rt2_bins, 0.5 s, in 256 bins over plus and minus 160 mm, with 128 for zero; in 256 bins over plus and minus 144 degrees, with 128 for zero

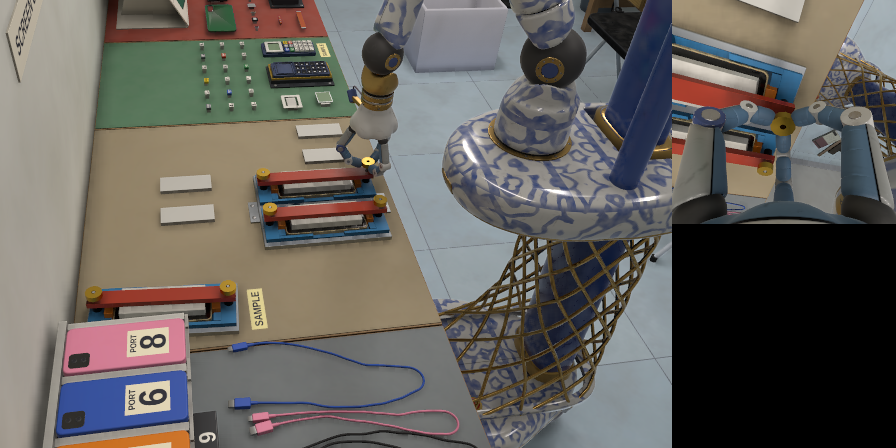R 356 -61 55, 0 0 -100, -97 24 0, 20, tips 0 -20 132, 16 9 131, -15 8 132. Base. Camera 687 1029 892, -18 -73 -66, -98 19 7

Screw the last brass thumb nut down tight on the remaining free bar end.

0 128 128 123 128 128 128 245 128 128 128 128 128 128 128 128 128 128 128 128
